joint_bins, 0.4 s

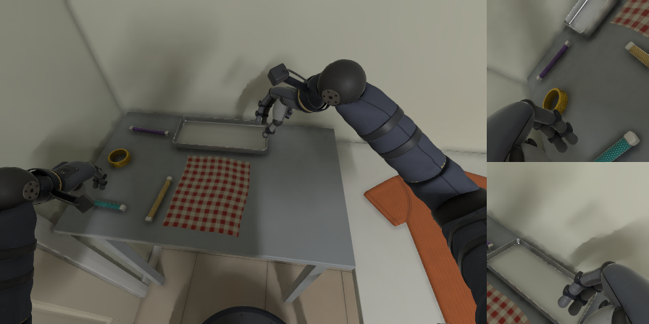R joints 50 33 -42 112 -131 80 -126, 548 -69 182, -6 39 -92, 99 14 -1, 32, tips 15 23 124, 24 70 125, 6 70 125, -10 40 66, -22 39 60. L joints -2 26 15 126 28 -89 -13, 445 363 62, 4 20 -98, -97 22 0, 34, tips 15 -22 124, 24 -72 125, 6 -71 125, -10 -40 66, -22 -39 60. Torso joints 699. Base. Camera 125 -3 583, 62 -2 -79, -4 -100 0

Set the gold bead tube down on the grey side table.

125 127 128 129 127 124 130 84 128 128 128 128 128 128 128 128 128 128 128 128 128 128 128 124 126 128 124 126 136 126 90 128 128 128 128 128 128 128 128 128 128 128 128 128 128 128 128 128 128 128
